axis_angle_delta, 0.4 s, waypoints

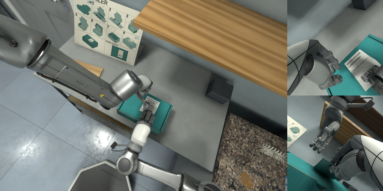R 589 -34 110, 87 1 -50, 50 0 87, 0, tips 18 47 133, 25 58 135, 7 58 135, -11 52 130. L 654 29 141, -9 2 -100, -97 21 9, 13, tips 16 -36 134, 25 -65 135, 6 -65 135, -12 -66 132. Base. Camera 390 -30 738, 41 7 -91, 43 -89 12

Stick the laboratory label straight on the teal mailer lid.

right position: -0.1 0.0 0.0; thumb: -0.6 1.7 -0.8; index: -0.3 -1.3 -0.7; middle: -0.1 -1.0 -0.5; ring: 0.0 0.0 0.0
left position: 1.4 -5.7 -2.6; rotation: 0.23 0.93 0.27 8.7; gripper: 1.3; thumb: 0.0 0.0 0.1; index: 0.0 0.0 0.0
base: 0.1 0.0 0.0
